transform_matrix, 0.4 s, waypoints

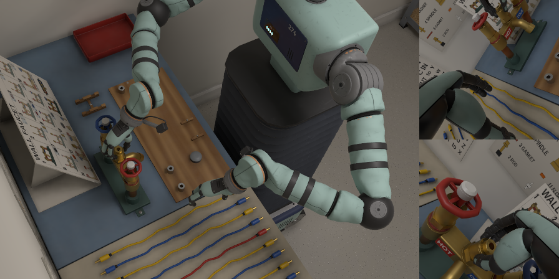R 562 9 165, -1 1 -100, 100 8 -1, 21, tips 12 23 104, 20 56 105, 5 57 105. L 411 239 153, 0 0 -100, -94 33 0, 71, tips 13 2 105, 20 -81 105, 5 -81 105. Base. Camera 813 694 1458, -32 -40 -86, -86 50 9
right matrix: -0.084 0.996 -0.009 0.562 0.996 0.084 0.011 0.009 0.011 -0.008 -1.000 0.165; gripper: 0.021; thumb: 0.012 0.023 0.104; index: 0.020 0.056 0.105; middle: 0.005 0.057 0.105
left matrix: -0.335 -0.942 -0.004 0.411 -0.942 0.335 -0.003 0.239 0.004 0.003 -1.000 0.153; gripper: 0.071; thumb: 0.013 0.002 0.105; index: 0.020 -0.081 0.105; middle: 0.005 -0.081 0.105
base: 0.000 0.000 0.000

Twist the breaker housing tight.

right matrix: 0.692 0.722 -0.002 0.564 0.722 -0.692 0.006 0.009 0.003 -0.006 -1.000 0.165; gripper: 0.019; thumb: 0.012 0.022 0.104
left matrix: -0.335 -0.942 -0.004 0.412 -0.942 0.335 -0.002 0.239 0.003 0.003 -1.000 0.153
